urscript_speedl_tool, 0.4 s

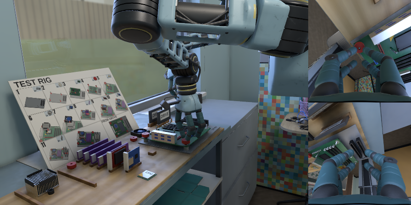R 114 209 1042, 21 93 -31, 84 0 55, 23, tips 19 -20 131, 19 19 131, -19 19 131, -19 -19 131. L 101 276 754, 6 100 3, -40 0 91, 12, tips 19 14 131, 19 -14 130, -19 -14 130, -19 13 131. Base. Camera 342, -1 22 98, 100 5 0

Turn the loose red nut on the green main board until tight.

speedl(in_tool([0.000, 0.000, 0.000, 0.00, 0.00, 0.00]), a=5) # right
rq_move(202) # right
set_thumb([0.000, 0.000, 0.000]) # right
set_index([0.000, 0.000, 0.000]) # right
set_middle([0.000, 0.000, 0.000]) # right
set_ring([0.000, 0.000, 0.000]) # right
speedl(in_tool([0.009, 0.029, 0.008, -0.11, 0.01, -1.64]), a=5) # left
rq_move(237) # left
set_thumb([0.000, 0.013, 0.008]) # left
set_index([0.000, -0.027, 0.013]) # left
set_middle([0.000, -0.024, 0.013]) # left
set_ring([0.000, 0.027, 0.012]) # left
set_base([0.000, 0.000, 0.000])
